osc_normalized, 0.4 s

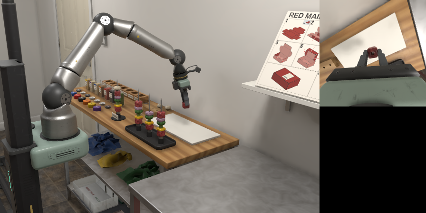R 628 -116 1032, 20 -8 -98, -38 -92 0, 29. Base. Camera -403 -1340 1532, 55 77 -31, 81 -58 0

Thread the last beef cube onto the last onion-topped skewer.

[-0.497, 0.097, 0.388, 0.000, 0.011, 0.269, 0.51, 0.000, 0.000, 0.000]
